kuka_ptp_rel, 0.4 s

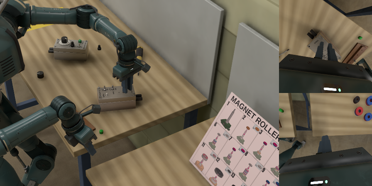R joints 83 73 -77 116 -99 78 -5, 466 -315 146, 36 9 -93, 71 -67 21, 0. L joints 84 17 -80 72 -98 96 14, 542 72 108, 1 1 -100, -64 -77 -1, 15. Torso joints 398. Base. Camera 687 -1362 1247, -5 78 -63, 100 8 2

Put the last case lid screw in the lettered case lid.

R: GRIP(0.5)
L: PTP_REL {A1 -2.37, A2 1.42, A3 0.43, A4 18.59, A5 0.56, A6 1.73, A7 29.02}
L: GRIP(18.8)
